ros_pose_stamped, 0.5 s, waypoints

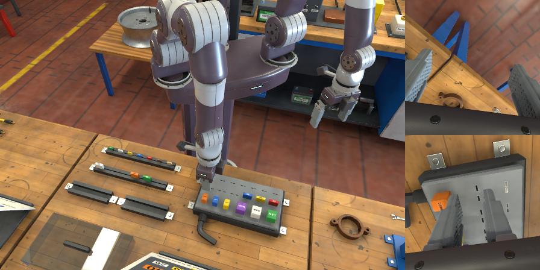R 354 -159 87, 1 0 -100, -83 55 -1, 28. L 318 252 216, 0 0 -100, 0 100 0, 94. Base. Camera 816 -319 855, -64 20 -74, 29 96 0
right_pose: {position: {x: 0.3538, y: -0.1593, z: 0.0874}, orientation: {x: -0.472, y: 0.881, z: -0.002, w: 0.005}}
right_gripper: {position: 0.0279}
left_pose: {position: {x: 0.3182, y: 0.2524, z: 0.2160}, orientation: {x: 0.000, y: -1.000, z: 0.001, w: 0.001}}
left_gripper: {position: 0.0940}
base: {forward: 0.0000, left: 0.0000, turn_left: 0.000}

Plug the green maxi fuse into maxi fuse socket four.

right_pose: {position: {x: 0.2476, y: -0.3365, z: 0.0799}, orientation: {x: -0.473, y: 0.881, z: 0.000, w: 0.002}}
left_pose: {position: {x: 0.3180, y: 0.2515, z: 0.2162}, orientation: {x: 0.000, y: -1.000, z: 0.000, w: 0.001}}
